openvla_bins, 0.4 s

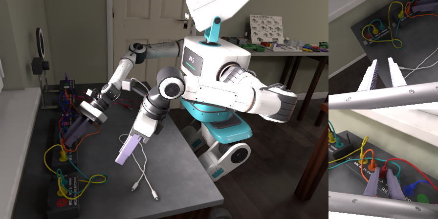R -377 122 944, -60 75 -29, -74 -38 56, 21. L -115 128 687, -50 73 45, 11 -47 88, 30. Base. Camera 1370, 9 -88 -47

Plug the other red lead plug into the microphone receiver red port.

140 109 132 135 131 123 41 124 118 148 126 132 119 59 128 128 128
